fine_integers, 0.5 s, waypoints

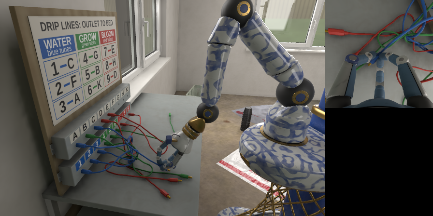R 518 -18 37, 61 -2 -79, 3 -100 5, 6, tips 0 -15 146, 7 6 145, -4 6 144. Base. Camera 632 582 529, -17 -90 -40, -98 18 0
51796,-1834,3655,29400,674,9926,556,0,-1540,14624,733,581,14454,-413,637,14378,0,0,0

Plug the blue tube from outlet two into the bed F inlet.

51316,-1769,4662,29400,673,9920,966,0,582,13356,-1327,-759,12791,1455,-872,12790,13,-7,-2
